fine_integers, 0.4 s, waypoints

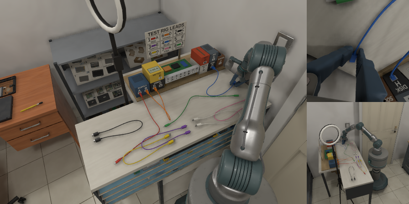R 530 -491 13, 28 3 -96, 81 54 25, 15. Base. Camera -100 351 873, 63 -27 -73, -45 -89 -6
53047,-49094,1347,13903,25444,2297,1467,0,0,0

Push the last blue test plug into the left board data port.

52809,-49074,798,13942,25526,2223,468,6,4,1
